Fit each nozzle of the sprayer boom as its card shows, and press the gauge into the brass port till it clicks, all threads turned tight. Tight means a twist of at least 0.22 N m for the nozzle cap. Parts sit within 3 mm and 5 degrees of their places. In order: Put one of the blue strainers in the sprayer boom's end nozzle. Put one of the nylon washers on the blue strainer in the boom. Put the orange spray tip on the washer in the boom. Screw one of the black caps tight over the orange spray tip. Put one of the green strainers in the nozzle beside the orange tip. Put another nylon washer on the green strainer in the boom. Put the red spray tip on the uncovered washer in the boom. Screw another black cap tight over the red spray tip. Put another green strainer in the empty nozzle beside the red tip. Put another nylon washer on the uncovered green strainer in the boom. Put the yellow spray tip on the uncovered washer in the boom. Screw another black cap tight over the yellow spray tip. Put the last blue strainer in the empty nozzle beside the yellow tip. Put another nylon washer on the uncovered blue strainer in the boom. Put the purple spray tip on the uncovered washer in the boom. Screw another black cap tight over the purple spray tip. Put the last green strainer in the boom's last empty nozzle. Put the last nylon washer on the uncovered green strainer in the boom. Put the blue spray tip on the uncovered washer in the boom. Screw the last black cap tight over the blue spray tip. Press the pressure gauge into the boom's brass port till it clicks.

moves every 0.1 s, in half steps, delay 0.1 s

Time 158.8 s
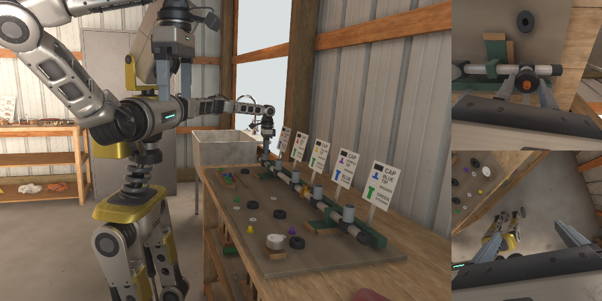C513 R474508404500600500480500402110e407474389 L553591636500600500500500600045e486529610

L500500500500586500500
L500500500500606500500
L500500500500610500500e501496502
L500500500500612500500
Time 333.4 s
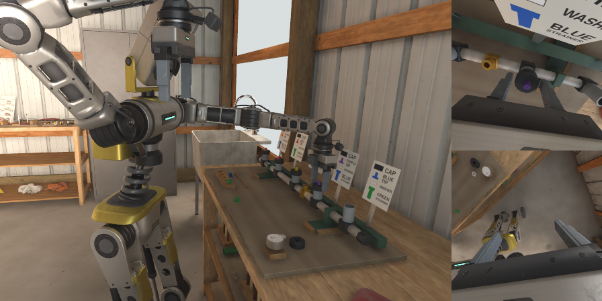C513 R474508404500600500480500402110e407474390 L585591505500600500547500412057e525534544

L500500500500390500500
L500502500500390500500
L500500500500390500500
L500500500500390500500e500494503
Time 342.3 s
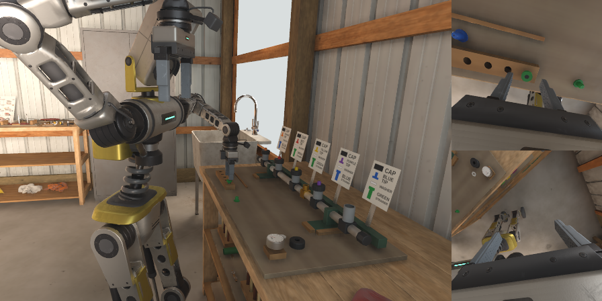C513 R474508404500600500480500402110e407474390 L505606570500600500524500403056e458527619

hold
hold
hold
L500508500
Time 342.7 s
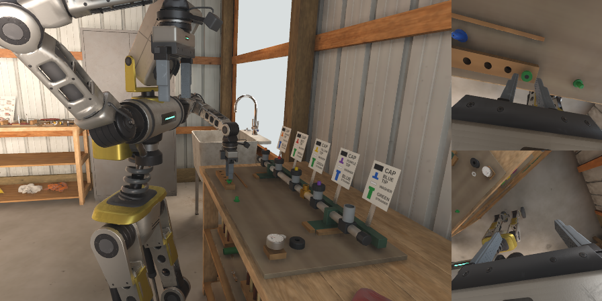C513 R474508404500600500480500402110e407474390 L505606570500600500524500403035e457527619

L500520500
L500524500
L500518500
hold
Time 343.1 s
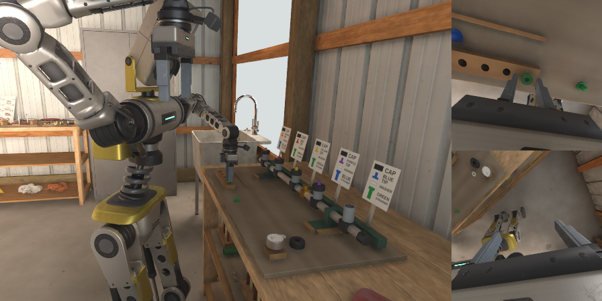C513 R474508404500600500480500402110e407474390 L505610570500600500524500403035e459528619

L500502500
hold
hold
L500500500500500500485
hold
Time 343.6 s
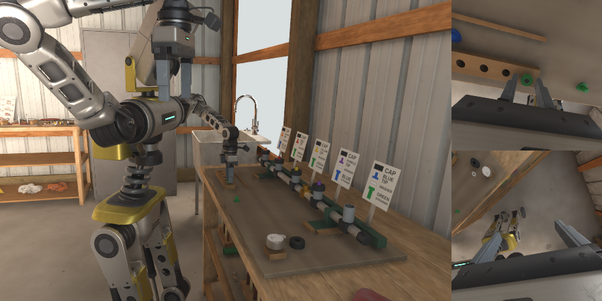C513 R474508404500600500480500402110e407474390 L505610570500600500524500403024e459528619

hold
hold
L500490500500500500496
L500472500
L502448499500494500500
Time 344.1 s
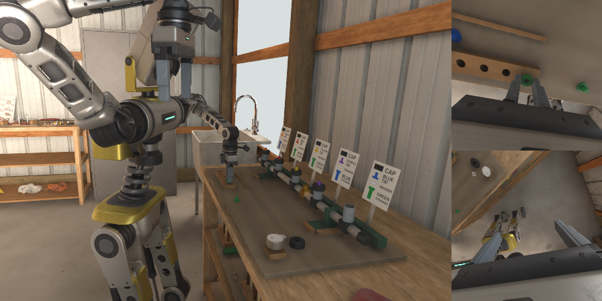C513 R474508404500600500480500402110e407474390 L505608570500600500524500403024e458527619

L508426497500486500500
L523416494501480502500
L542414487501478502500
L563422482498478501500
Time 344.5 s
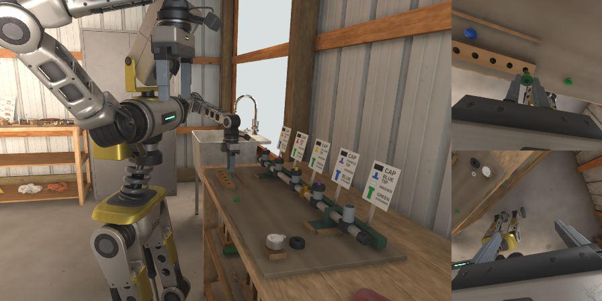C513 R474508404500600500480500402110e407474390 L508592569500600500534500406024e459527619

L578432479498478501500
L587444475500478500500
L592454471502478499500
Re500500500 L595462472500478500500e592498464
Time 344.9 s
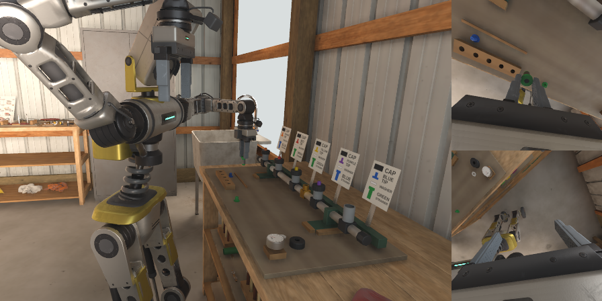C513 R474508404500600500480500402110e407474390 L525578564500600500549500413024e477529615

L598468472500478500500e588492457
L600474471502478499500
L600482471500478497500
L592490474500478497500
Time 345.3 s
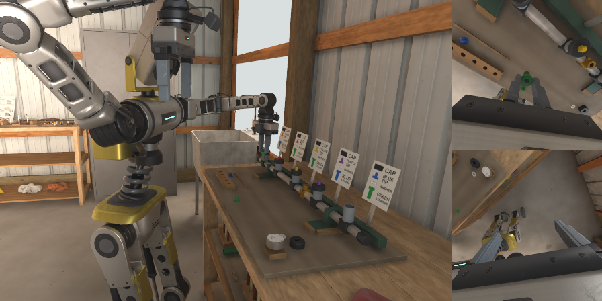C513 R474508404500600500480500402110e407474390 L546572558499600500563501422024e496528604

L577498477500478497500
L554504483500480497500
L531508492500488500500
L513508498500494500500
